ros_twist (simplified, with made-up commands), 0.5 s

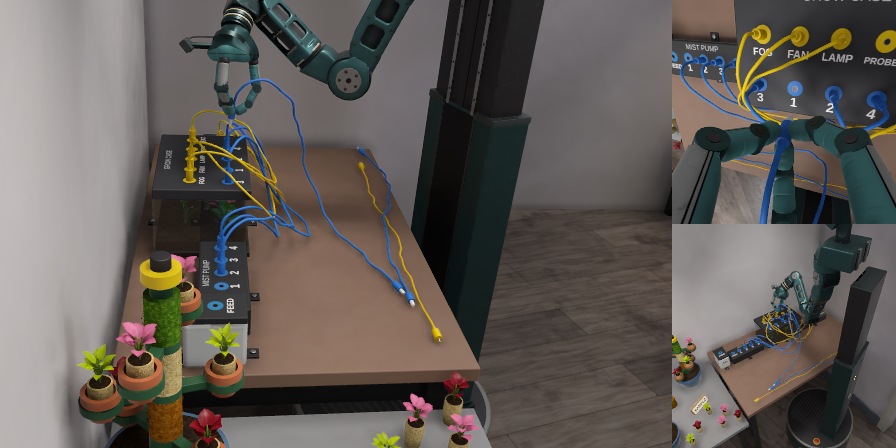R 435 -88 1056, 9 24 -97, -72 -66 -23, 8, tips 0 -12 150, 11 7 151, -10 6 150. Base. Camera 954 1228 1529, -46 -77 -45, -88 47 8

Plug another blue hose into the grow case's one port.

twist: {linear: {x: 0.022, y: 0.020, z: -0.132}, angular: {x: 0.09, y: 0.40, z: 0.12}}
gripper: {position: 0.022}
thumb: {thumb_x: 0.000, thumb_y: 0.000, thumb_z: 0.000}
index: {index_x: 0.000, index_y: 0.000, index_z: 0.000}
middle: {middle_x: 0.000, middle_y: 0.000, middle_z: 0.000}
cmd_vel: {linear: {x: 0.000, y: 0.000}, angular: {z: 0.000}}
